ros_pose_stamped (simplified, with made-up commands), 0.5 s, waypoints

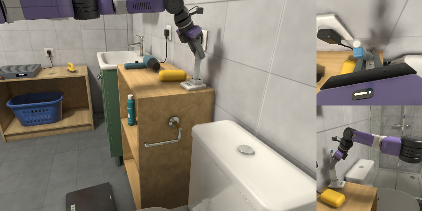R 745 -721 153, 38 -43 -82, -75 -66 0, 25. Camera -236 -721 318, 90 17 -40, 19 -98 1
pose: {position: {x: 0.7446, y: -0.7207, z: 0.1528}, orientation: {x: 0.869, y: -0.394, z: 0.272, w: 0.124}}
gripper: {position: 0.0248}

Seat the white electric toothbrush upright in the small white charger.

pose: {position: {x: 0.7448, y: -0.7205, z: 0.1404}, orientation: {x: 0.869, y: -0.394, z: 0.272, w: 0.124}}
gripper: {position: 0.0002}
